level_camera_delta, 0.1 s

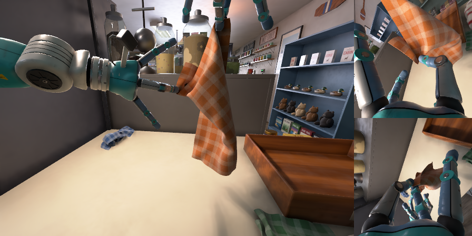R 83 -98 309, 15 77 63, -50 61 -62, 0, tips 0 -6 125, 81 0 120, 0 2 126, -75 0 122. L -18 29 334, 89 21 40, 41 4 -91, 35, tips 0 25 123, 96 0 109, 0 -24 123, -96 0 109. Base. Head 9 17. Camera 317, 0 30 96, 100 0 0

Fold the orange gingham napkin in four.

Rt500519488i503500498m500473483r500500500 L499500500500500500499t500499500i500500500m500500500r501500501 B500500500
